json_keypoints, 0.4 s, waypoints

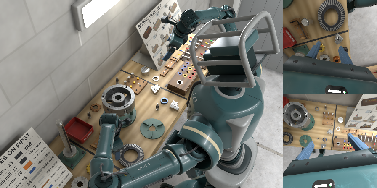R 375 -220 334, 41 1 -91, 31 -94 13, 110. L 356 261 140, 0 0 -100, -88 48 0, 59. Base. Camera -70 725 1219, 35 -55 -76, -85 -53 0
{"right": {"points": [326.0, -220.2, 443.6, 354.9, -158.3, 325.4, 394.7, -280.8, 342.5]}, "left": {"points": [355.8, 261.3, 260.1, 321.2, 280.5, 140.1, 390.9, 242.3, 140.2]}, "base": [0.0, 0.0, 0.000]}

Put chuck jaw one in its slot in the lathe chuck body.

{"right": {"points": [325.9, -220.2, 443.5, 354.8, -158.4, 325.3, 394.6, -281.0, 342.4]}, "left": {"points": [312.0, 291.2, 159.3, 273.5, 300.4, 39.3, 350.8, 282.1, 39.4]}, "base": [-0.2, 0.0, 0.000]}
